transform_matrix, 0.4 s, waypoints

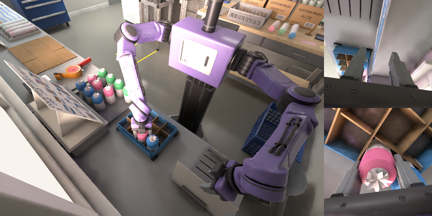R 536 -27 94, 0 0 -100, -66 75 0, 60. L 610 329 271, -2 -33 -95, 100 -6 0, 45. Base. Camera 829 268 808, -53 -35 -77, -59 81 5
right matrix: -0.748 -0.664 -0.001 0.536 -0.664 0.748 -0.001 -0.027 0.002 0.000 -1.000 0.094; gripper: 0.060
left matrix: 0.056 0.998 -0.022 0.610 0.944 -0.060 -0.325 0.329 -0.326 -0.002 -0.945 0.271; gripper: 0.045
base: 0.000 0.000 0.000

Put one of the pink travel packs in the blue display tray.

right matrix: -0.749 -0.662 0.000 0.537 -0.662 0.749 -0.005 -0.027 0.003 -0.004 -1.000 0.094; gripper: 0.075
left matrix: 0.054 0.998 -0.020 0.610 0.943 -0.057 -0.329 0.328 -0.329 -0.001 -0.944 0.271
